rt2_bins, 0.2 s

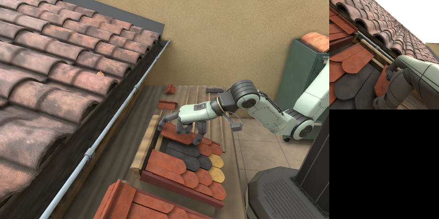R 751 14 1010, 32 -13 -94, 88 -32 34, 73, tips 18 6 148, 27 50 76, 6 145 146, -13 45 71. Base. Camera 862 491 1468, -10 -83 -55, -98 18 -10

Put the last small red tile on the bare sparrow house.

0 129 127 126 127 127 128 127 128 128 128 128 128 128 128 128 128 128 128 128 128 128 128
